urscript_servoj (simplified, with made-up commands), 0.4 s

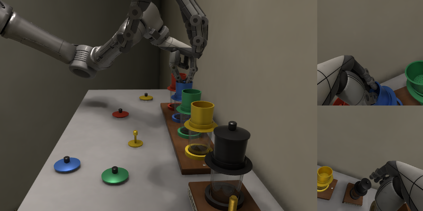R joints 88 51 -59 91 -116 90 -115, 685 -121 296, 0 0 -100, 99 -17 0, 104, tips 9 -10 133, 25 112 135, 7 113 135, -11 113 131. L joints 47 34 -32 100 17 -97 60, 747 247 152, 11 4 -99, -93 -34 -12, 4, tips 17 -38 133, 25 -58 135, 6 -59 135, -11 -47 61. Torso joints 679. Camera 704 -569 344, -4 95 -32, 100 5 2
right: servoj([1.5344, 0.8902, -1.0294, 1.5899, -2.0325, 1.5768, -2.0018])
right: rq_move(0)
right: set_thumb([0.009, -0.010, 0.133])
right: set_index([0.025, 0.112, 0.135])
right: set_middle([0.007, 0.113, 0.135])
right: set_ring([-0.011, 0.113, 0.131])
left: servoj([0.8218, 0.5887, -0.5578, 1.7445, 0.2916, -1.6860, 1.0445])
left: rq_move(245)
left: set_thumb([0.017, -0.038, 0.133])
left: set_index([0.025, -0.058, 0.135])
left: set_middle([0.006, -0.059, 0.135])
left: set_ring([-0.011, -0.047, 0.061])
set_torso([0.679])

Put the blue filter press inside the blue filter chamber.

left: servoj([0.8235, 0.5862, -0.5583, 1.7414, 0.2880, -1.6916, 1.0500])
left: rq_move(243)
left: set_thumb([0.017, -0.037, 0.134])
left: set_index([0.025, -0.059, 0.135])
left: set_middle([0.006, -0.060, 0.135])
